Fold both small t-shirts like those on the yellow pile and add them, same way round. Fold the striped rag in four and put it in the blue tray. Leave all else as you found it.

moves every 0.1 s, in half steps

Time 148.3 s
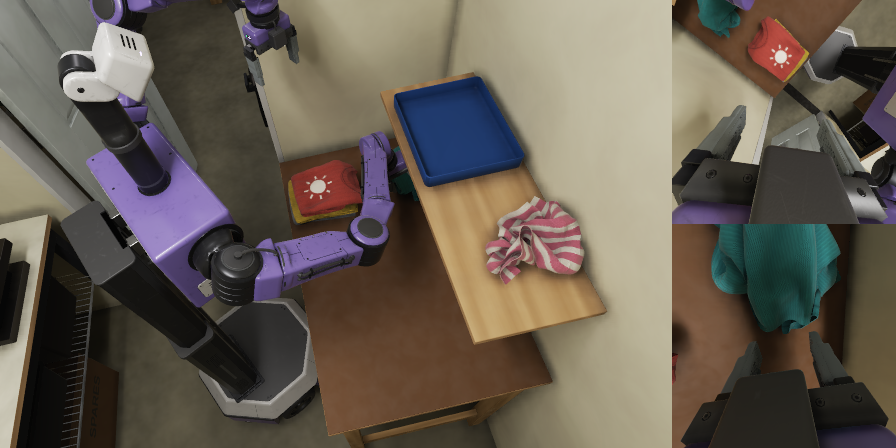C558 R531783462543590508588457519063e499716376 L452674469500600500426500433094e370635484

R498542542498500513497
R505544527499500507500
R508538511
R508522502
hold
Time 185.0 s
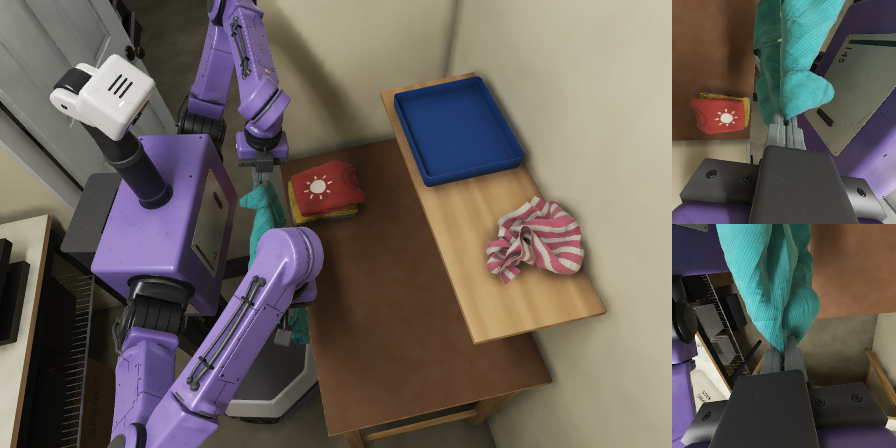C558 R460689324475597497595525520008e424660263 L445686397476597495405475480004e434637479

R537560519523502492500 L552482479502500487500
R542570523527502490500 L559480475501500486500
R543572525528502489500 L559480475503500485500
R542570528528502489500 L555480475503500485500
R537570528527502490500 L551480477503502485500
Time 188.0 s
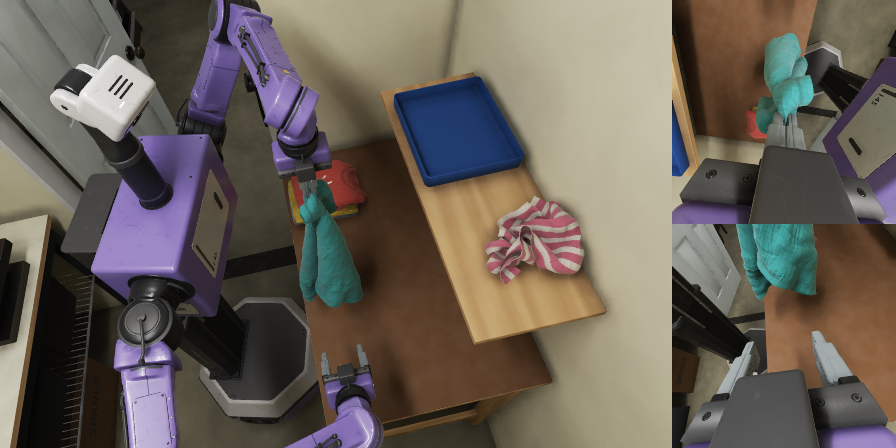C558 R483751324483557580598500521070e416697252 L473675382500600500402500480004e439631458

hold
hold
hold
hold
hold
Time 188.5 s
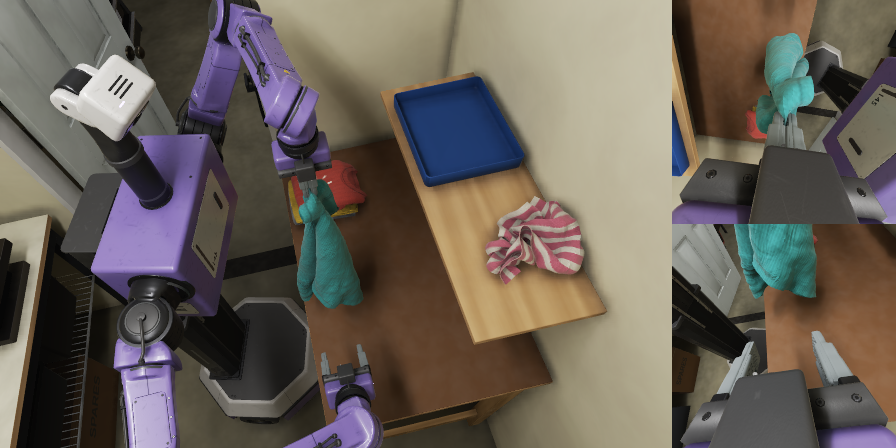C558 R483751324483558580598500520070e416697252 L473675382500600500402500480004e439631458

hold
hold
hold
hold
hold
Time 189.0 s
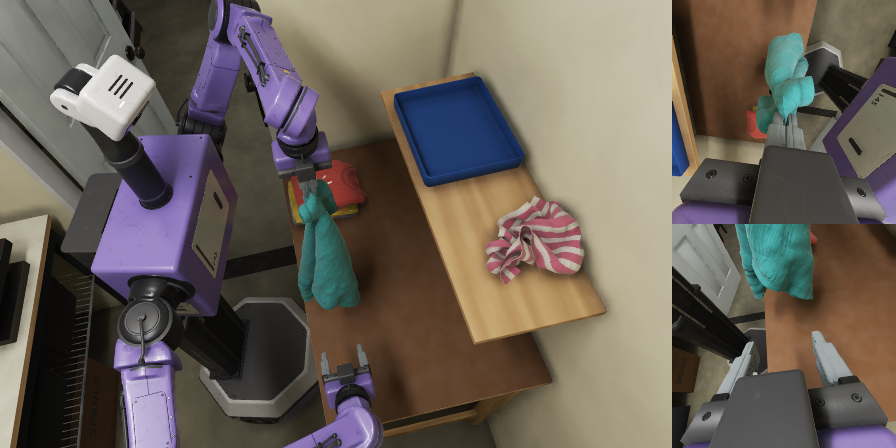C558 R483751324483558580598500520070e416697252 L473675382500600500402500480004e439631458

hold
hold
hold
hold
hold
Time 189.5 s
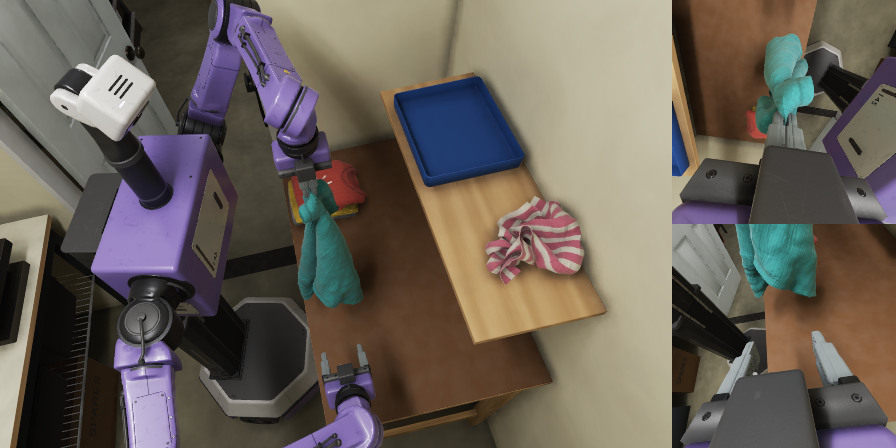C558 R483751324483558580598500520070e416697252 L473675382500600500402500480004e439631458

hold
hold
hold
hold
hold
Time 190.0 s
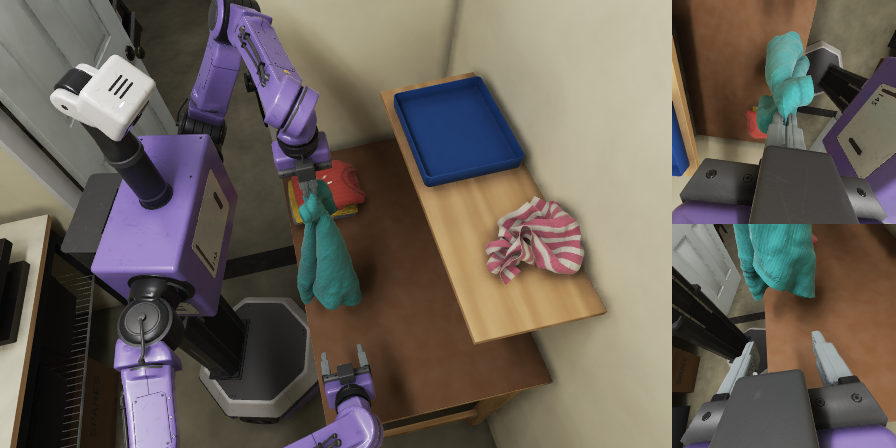C558 R483751324483558580598500520070e416697252 L473675382500600500402500480004e439631458

hold
hold
hold
hold
hold
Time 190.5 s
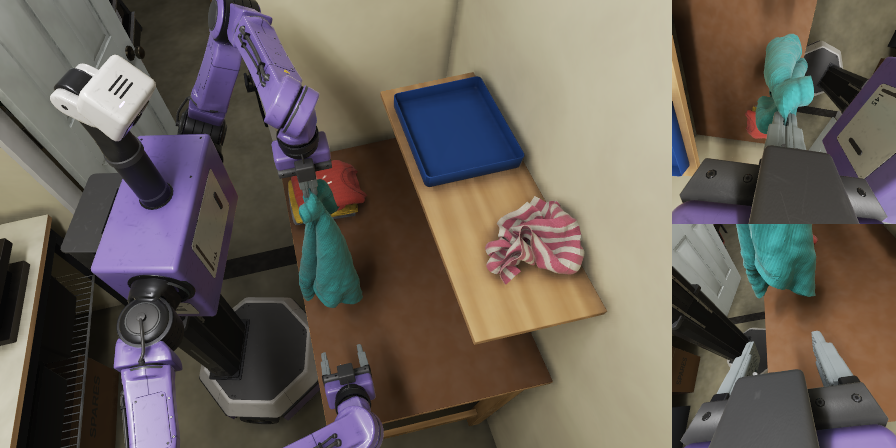C558 R483751324483558580598500520070e416697252 L473675382500600500402500480004e439631458

hold
hold
hold
hold
hold
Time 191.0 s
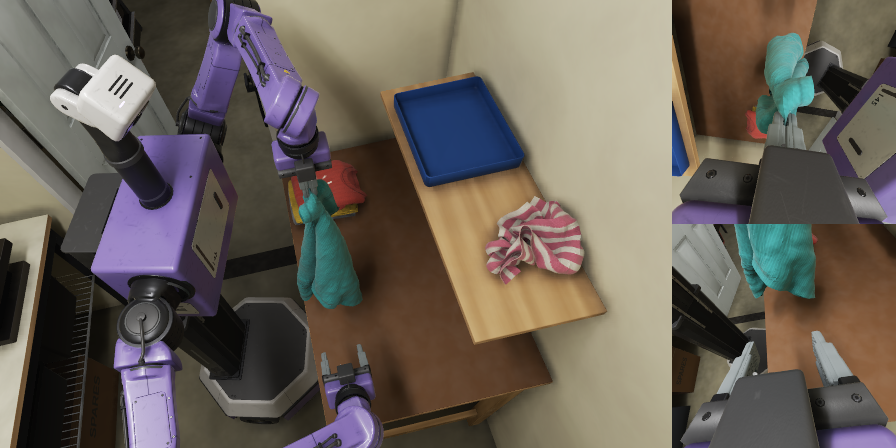C558 R483751324483558580598500520070e416697252 L473675382500600500402500480004e439631458

hold
hold
hold
hold
hold
hold
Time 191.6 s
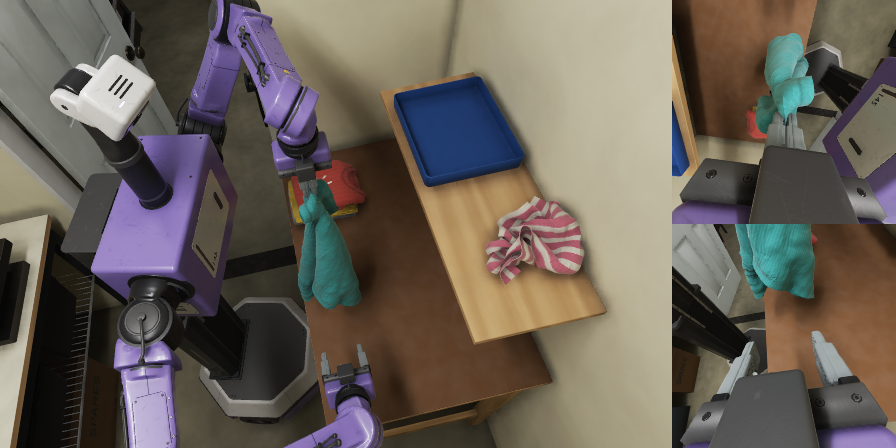C558 R483751324483558580598500520070e416697252 L473675382500600500402500480004e439631458

hold
hold
hold
hold
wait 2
R495500503505504504500
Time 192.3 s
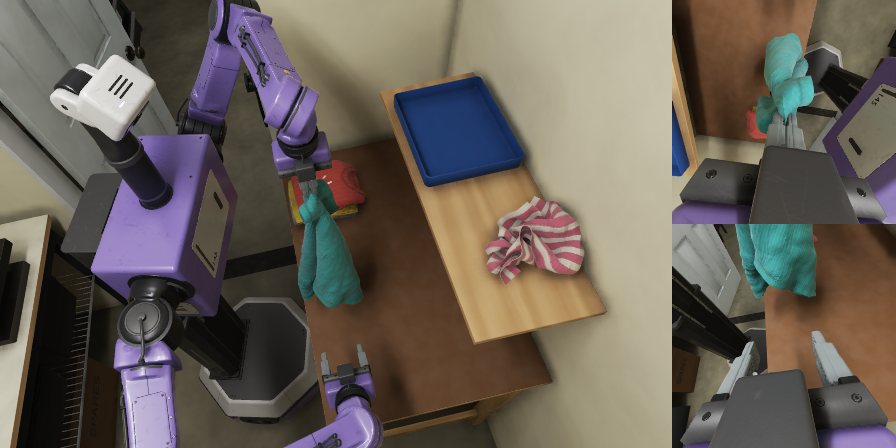C558 R483751324483558580598500520070e416697252 L473675382500600500402500480004e439631458

R491502505508508511500
R483504507514514522500
R480506509517518527500
R476506510520522530500
R476506510521522532500
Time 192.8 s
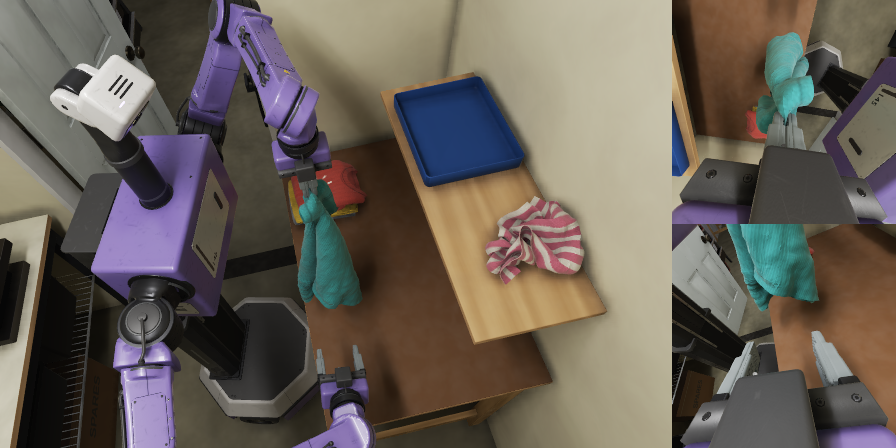C558 R479752325484546587598514511070e413698251 L473675382500600500402500480004e439631458

R475506509521522532500
R477504508521520532500
R477506508521522532500
R478506510523522531500
R478506510521522532500
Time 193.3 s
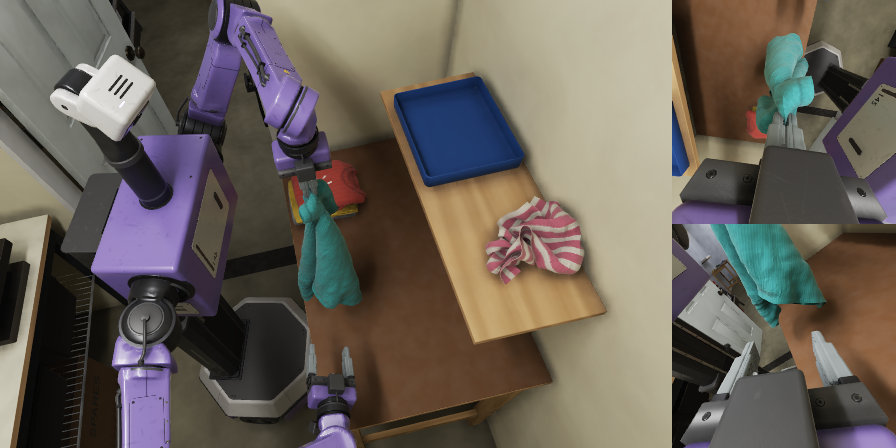C558 R474753327491528596593538498070e409699250 L473675382500600500402500480004e439631458

R478506510521520532500
R477506508520520530500
R479506507520522530496
R479506507521522532500
R479506507521522532500
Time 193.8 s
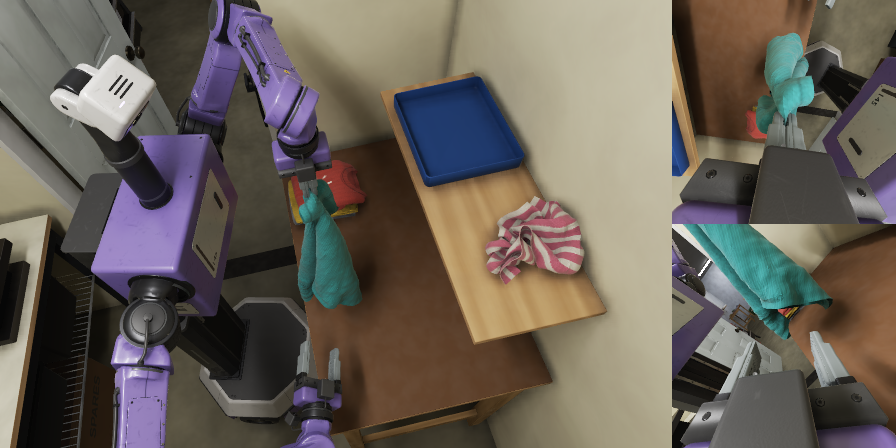C558 R469754329503510599580560492066e404699250 L473675382500600500402500480004e439631458

R480508506521522532500
R480508506521522532500
R480508506523520531500
R480508506522520529500
R481506508524520528500
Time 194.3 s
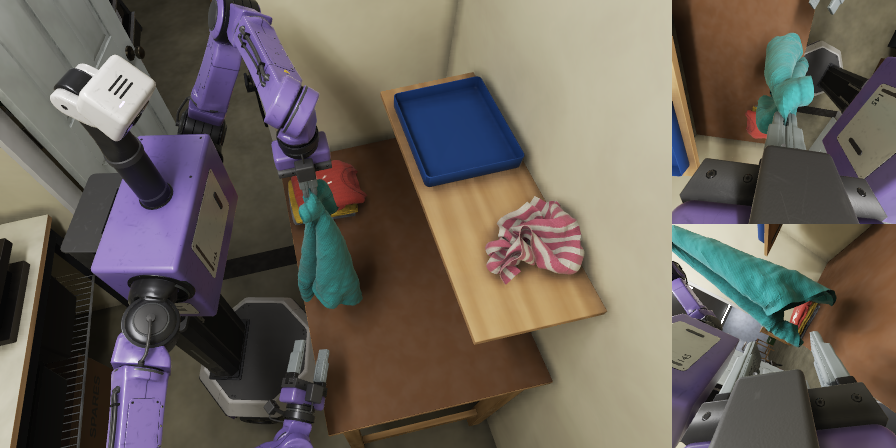C558 R465756330518496598561579492066e401699250 L473675382500600500402500480004e439631458

R484504513525518525500
R489500522532514517500
R494498531539510509500
R498496535543510504500e551546511
R499498537542510502500e551554516
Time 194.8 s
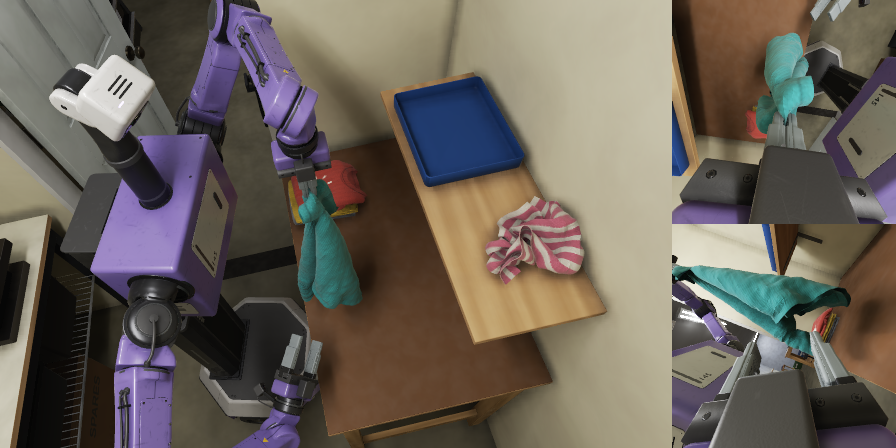C558 R462756335530474592550586508066e407704251 L473675382500600500402500480004e439631458

R498496535542510502500e547558520
R498496535542508502496e547560525
R497496533542508502500
R497496533542508502500
R497496533542508502500
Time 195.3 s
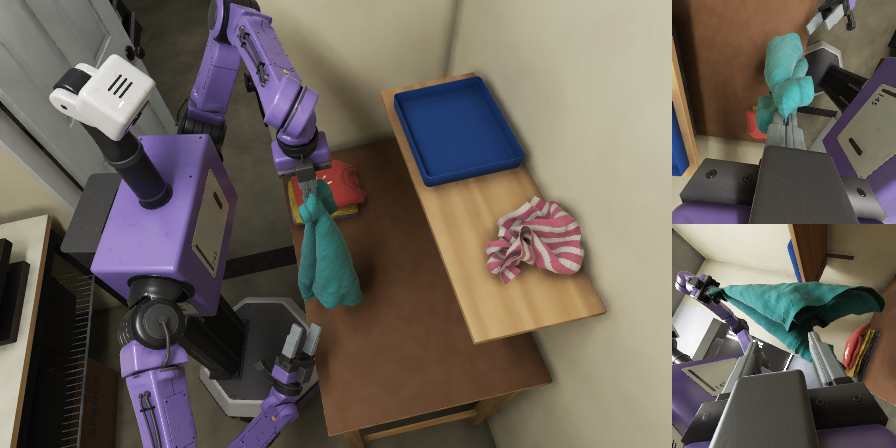C558 R462755343537447576550580532062e417718256 L473675382500600500402500480004e439631458

R499496532542508502500
R499498532542510502500
R498498530542510502497
R497500524536508504497
R499500519526506502500
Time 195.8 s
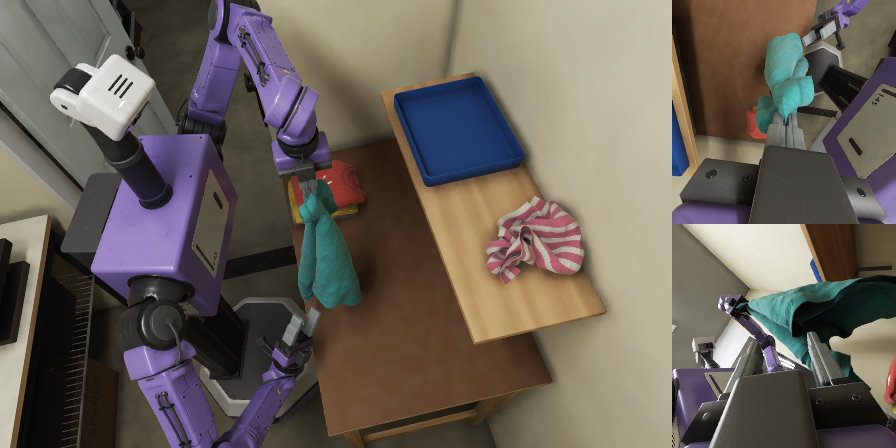C558 R462755350542426553551568553059e422734266 L473675382500600500402500480004e439631458

R498500510514504501500
hold
hold
hold
hold
hold
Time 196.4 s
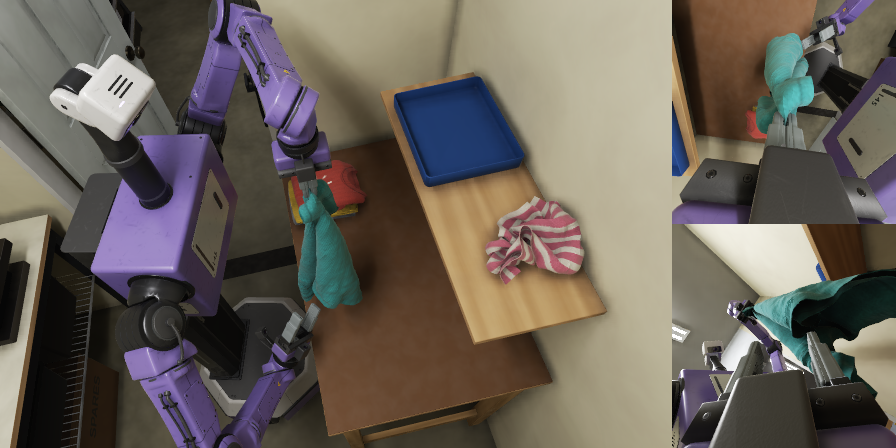C558 R462755351544424547552564556059e422737269 L473675382500600500402500480004e439631458

R506498508500498500508
R512496518500498500522
R520494530
R527492538
R529482537
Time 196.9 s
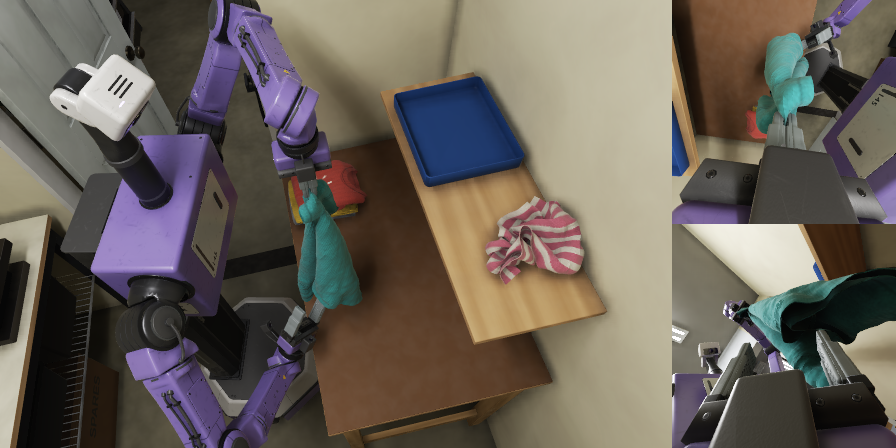C558 R465754356543423547552564557081e425738271 L473675382500600500402500480004e439631458

R527472533
R525464530500498500500
R523462526
R523458526
R522460524500500500503
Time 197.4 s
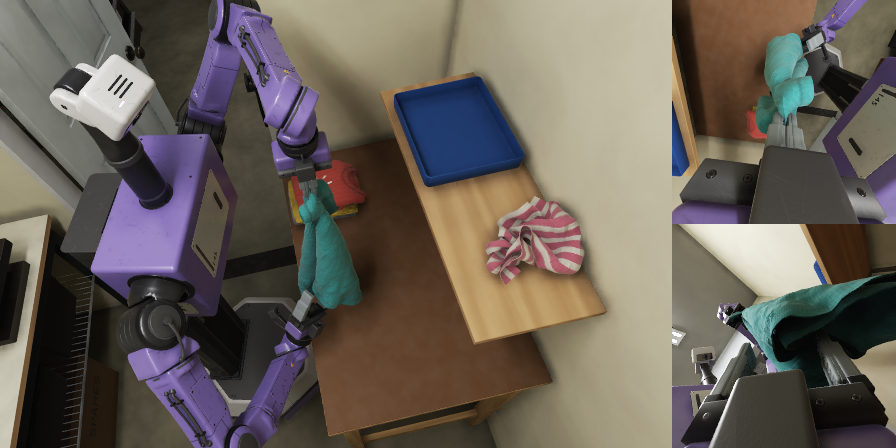C558 R471746363543423548551564557081e429737273 L473675382500600500402500480004e439631458

R518464522
R514474518
R507484510
hold
hold
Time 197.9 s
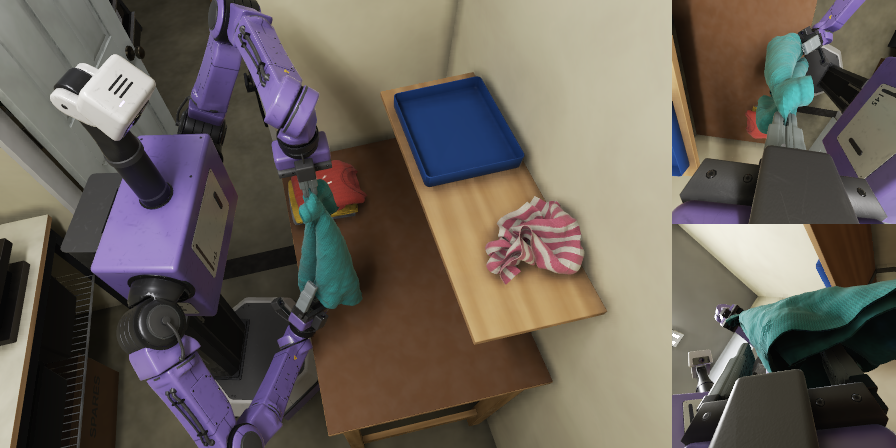C558 R473741366543423548551564557084e431735273 L473675382500600500402500480004e439631458

hold
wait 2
R501500502500500500466
R503498501500500500460
R504496503500500500460
R504494503500500500490
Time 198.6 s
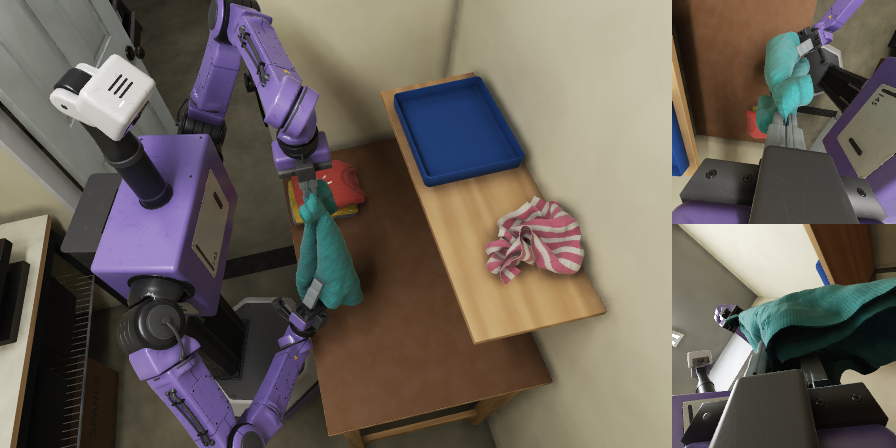C558 R474741366543423548551564557035e432735273 L473675382500600500402500480004e439631458

R501496502500500500490
R500498500500500500490
R500500500500500500494
R500500500500500500490
R498500501500500500490
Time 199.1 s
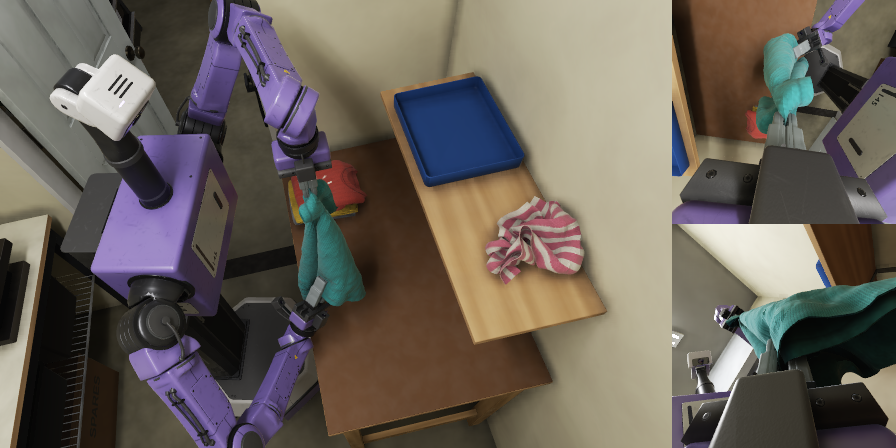C558 R474740366543423548551564557009e432735273 L473675382500600500402500480004e439631458

R498500501500500500492
hold
R500500500
hold
hold
hold
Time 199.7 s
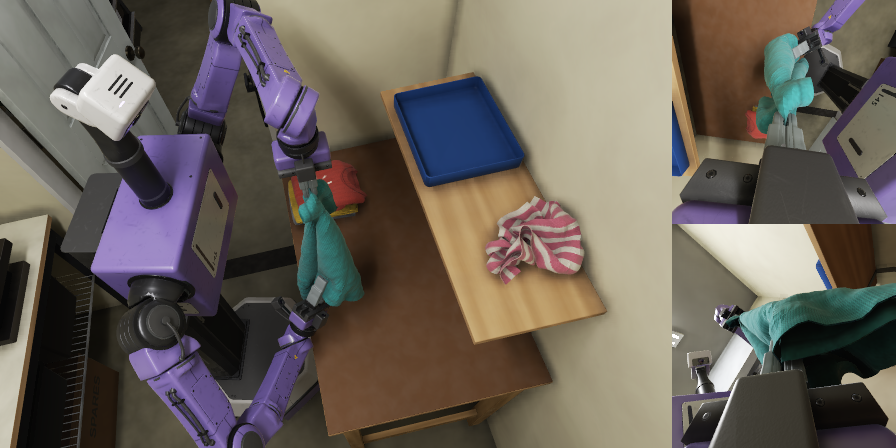C558 R474740366543423548551564557007e432735273 L473675382500600500402500480004e439631458

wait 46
R501498497499494503500 L498500501
R502496495500486504500 L497500504
R502492490498476510500 L496502505501500502500
R500492487500468513500 L495502507
R500490484500464516500 L493502508
